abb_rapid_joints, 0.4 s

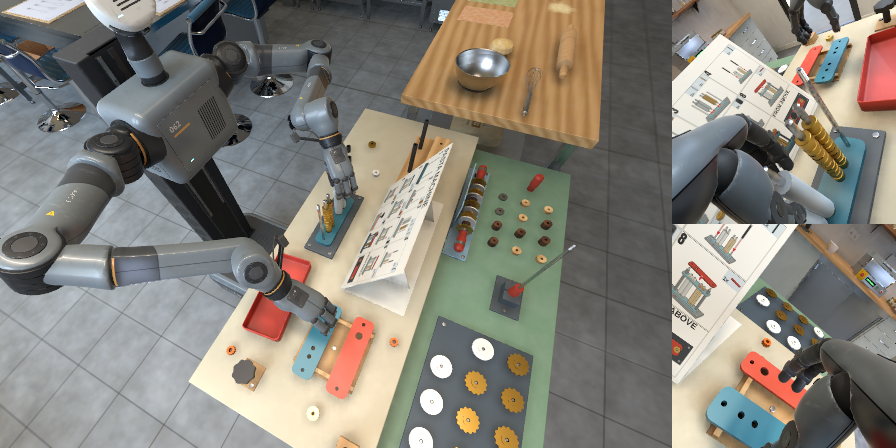R joints 80 84 -93 114 58 -46 65, 624 -280 132, 0 -1 -100, 100 0 0, 70, tips 17 3 124, 28 90 125, 6 90 124, -16 90 121. L joints 50 64 -53 130 56 -65 40, 516 67 149, -1 0 -100, -80 60 1, 35, tips 17 -21 124, 26 -72 125, 6 -73 125, -15 -72 121. Torso joints 611. Base. Camera 799 -430 857, -27 46 -85, 89 44 -5
T_ROB_R: MoveAbsJ [80.0,84.2,-93.2,114.0,57.6,-46.1,64.9], vmax, fine, tool0;
T_ROB_R: g_MoveTo 70.1;
T_ROB_R: Set_thumb [16.7,3.4,123.5];
T_ROB_R: Set_index [27.5,90.0,124.6];
T_ROB_R: Set_middle [5.6,90.0,124.3];
T_ROB_R: Set_ring [-16.5,90.5,120.9];
T_ROB_L: MoveAbsJ [50.3,63.8,-52.7,130.3,56.2,-65.1,40.1], vmax, fine, tool0;
T_ROB_L: g_MoveTo 35.5;
T_ROB_L: Set_thumb [17.0,-20.6,123.8];
T_ROB_L: Set_index [25.8,-72.2,124.8];
T_ROB_L: Set_middle [5.6,-72.8,125.0];
T_ROB_L: Set_ring [-14.8,-72.3,121.3];
Set_torso [610.7];
Set_base [0.0,0.0,0.0];

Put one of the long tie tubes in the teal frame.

T_ROB_R: g_MoveTo 69.9;
T_ROB_R: Set_thumb [16.6,3.5,123.5];
T_ROB_R: Set_index [27.7,89.8,124.6];
T_ROB_R: Set_middle [5.6,90.3,124.3];
T_ROB_R: Set_ring [-16.9,90.5,120.9];
T_ROB_L: MoveAbsJ [56.0,65.0,-47.4,131.8,62.3,-72.9,46.1], vmax, fine, tool0;
T_ROB_L: g_MoveTo 31.1;
T_ROB_L: Set_thumb [17.0,-23.1,123.8];
T_ROB_L: Set_index [25.8,-70.9,124.8];
T_ROB_L: Set_middle [5.6,-70.4,124.5];
T_ROB_L: Set_ring [-14.8,-70.4,121.3];
